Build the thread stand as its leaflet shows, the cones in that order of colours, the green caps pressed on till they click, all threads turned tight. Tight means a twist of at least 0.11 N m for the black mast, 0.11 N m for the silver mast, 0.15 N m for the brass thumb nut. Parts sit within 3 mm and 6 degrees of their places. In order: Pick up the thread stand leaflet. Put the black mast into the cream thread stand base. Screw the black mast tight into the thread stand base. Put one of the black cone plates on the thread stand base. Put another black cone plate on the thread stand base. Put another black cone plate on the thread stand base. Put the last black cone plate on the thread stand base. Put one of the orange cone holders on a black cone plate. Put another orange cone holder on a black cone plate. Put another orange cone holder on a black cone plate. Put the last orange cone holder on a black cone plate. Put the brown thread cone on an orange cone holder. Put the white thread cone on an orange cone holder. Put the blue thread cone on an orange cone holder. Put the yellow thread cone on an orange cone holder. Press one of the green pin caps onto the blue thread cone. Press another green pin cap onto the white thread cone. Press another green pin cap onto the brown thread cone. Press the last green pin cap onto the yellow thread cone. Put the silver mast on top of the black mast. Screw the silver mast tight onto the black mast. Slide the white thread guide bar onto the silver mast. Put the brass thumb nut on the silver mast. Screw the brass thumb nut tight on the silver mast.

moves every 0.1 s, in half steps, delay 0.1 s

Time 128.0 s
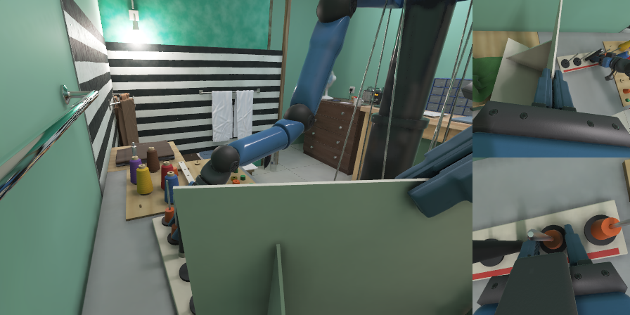C521 R461603378444579475459499591044e552540444 L535525292428569510496482598007e620521344

R541446526
R548454549
R540472574
R517486594
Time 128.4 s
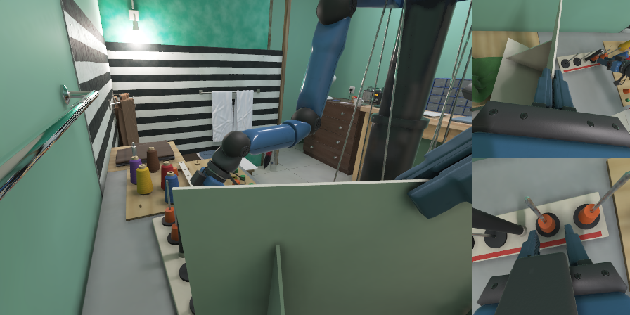C521 R469595386444579475459500591044e560544451 L535526292428569510496482598007e620521344

R491492601
R477494602
R471492603
R471492603
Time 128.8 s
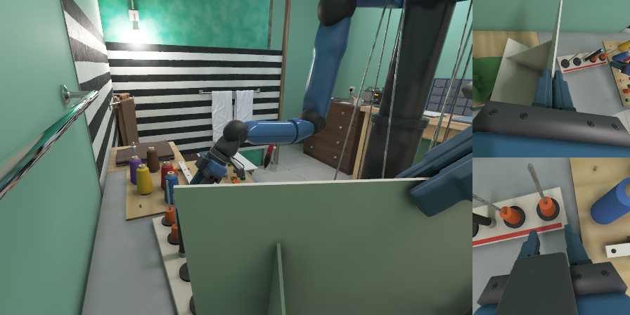C521 R466593408444579475459500591044e569546461 L535525292428569510496482598007e621521344

R472490601
R472490601
R471492600
R469492599
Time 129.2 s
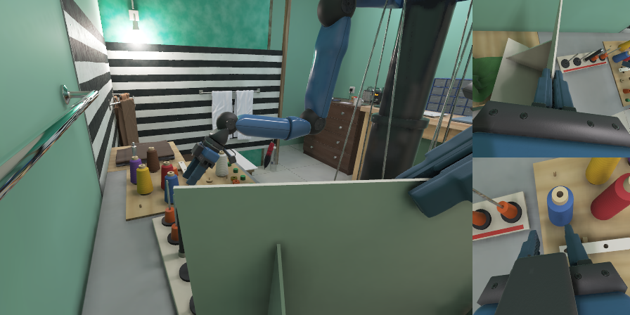C521 R460591431444579475459500591044e570547465 L536525292428569510496482598007e621521344

R468492600 L500498500
R469492601
R471492600
R469492601
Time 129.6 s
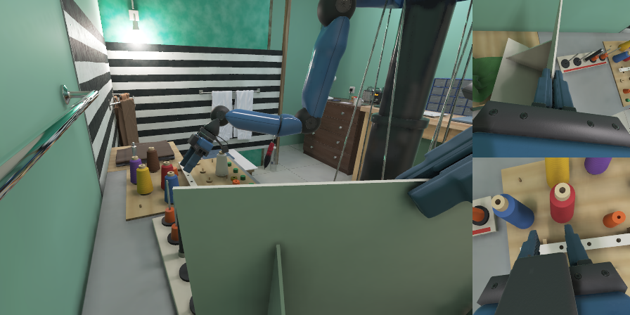C521 R453589453444579475459500591044e566546467 L535526292428569510496482598007e620521344

R468494600
R464502592
R461510579
R462520559
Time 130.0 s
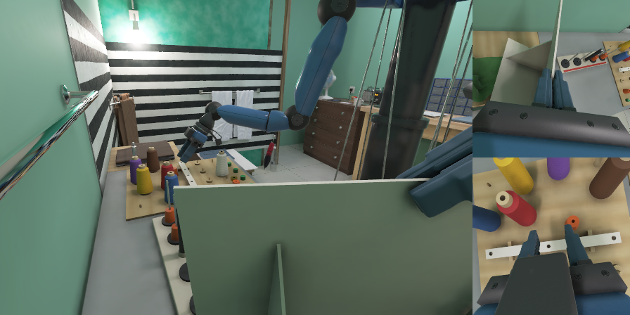C521 R445589474444579475459500591044e557544471 L536525292428569510496482598007e621521344

R465528536
R473526517
R483518505
R493508499
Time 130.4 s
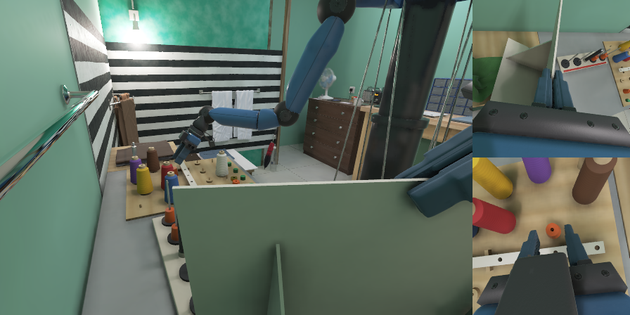C521 R438594481444579475459500591044e548541475 L535525292428569510496482598007e620521344

hold
hold
R493524497
R485548493
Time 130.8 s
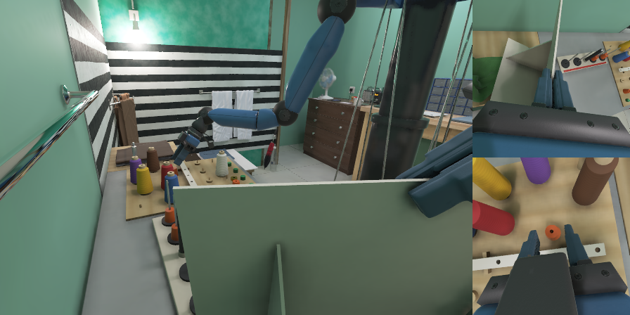C521 R437596481444579475459499591044e547541475 L535525292428569510496482598007e620521344

R483552492
R487542494
R494522498
hold
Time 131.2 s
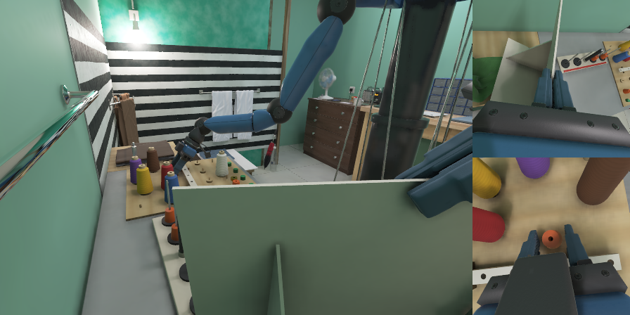C521 R433606479444579475459500591044e542539476 L535526292428569510496482598007e620521344

R502498501
hold
R500500500500500500460
R500500500500500500460
R500500500500500500460
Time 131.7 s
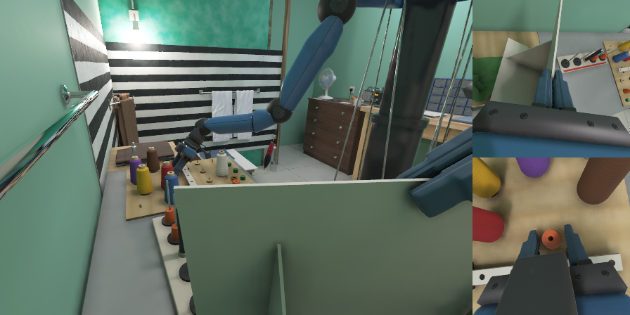C521 R434606479444579475459499591044e542539476 L536525292428569510496482598007e621521344

hold
R502498501500500500465
hold
hold
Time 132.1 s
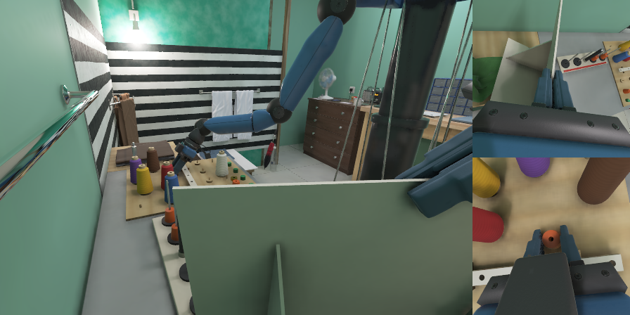C521 R434607479444579475459499591030e542539476 L535525292428569510496482598007e620521344

hold
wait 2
R500474500
R504448501
R524434499
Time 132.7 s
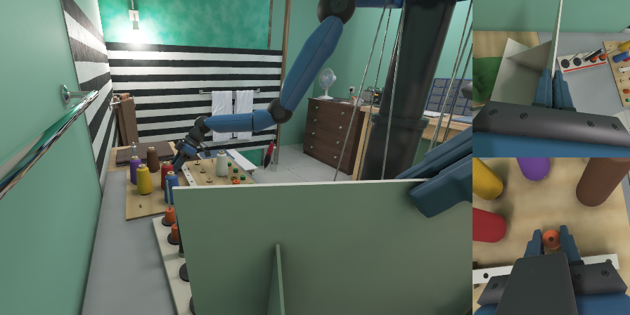C521 R433602479444579476459499591030e542539476 L535526292428569510496482598007e620521344

R542430490
R546440460
R542458426
R537470407
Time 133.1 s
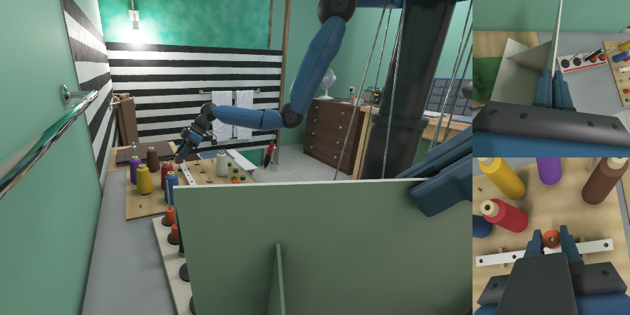C521 R442589473444579476460499591030e552543473 L536525292428569510496482598007e620521344

R531474402
R529478400
R531478402
R531478404
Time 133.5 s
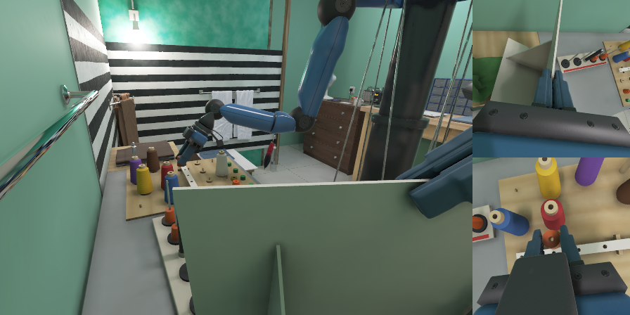C521 R449583451444579476460499591030e561545467 L535526292428569510496482598007e620521344

R530478403
R531478401
R531478401
R530478403
